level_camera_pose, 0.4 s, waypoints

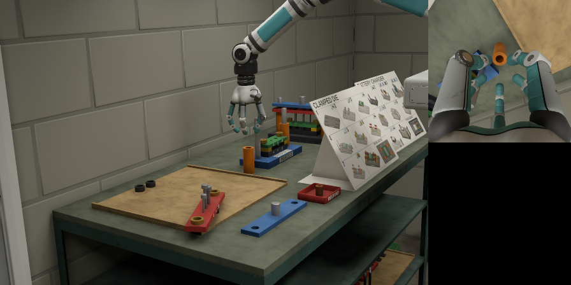R 98 386 1789, 1 100 0, -81 0 59, 53, tips 0 -34 147, 32 -11 146, 20 28 147, -20 28 147, -33 -10 147. Base. Camera 544, -1 23 97, 100 4 0
R524597697501600500419500559053t500500500i500500500m500500500r500500500l500500500 B500500500

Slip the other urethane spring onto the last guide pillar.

R524615697500600500419500559053t500499499m500501499
